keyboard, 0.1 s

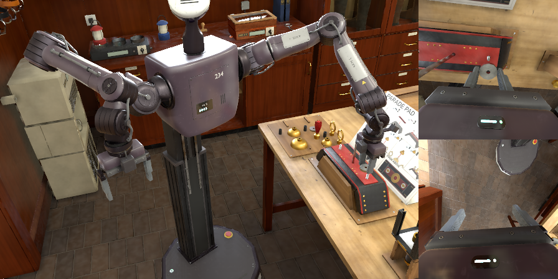R -266 653 753, 0 100 0, 81 0 59, 110. L 515 887 1056, 0 100 0, 22 0 -98, 41. Base. Camera 1061, -4 57 82, 100 7 0

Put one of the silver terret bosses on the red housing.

L> d2 f1 x39
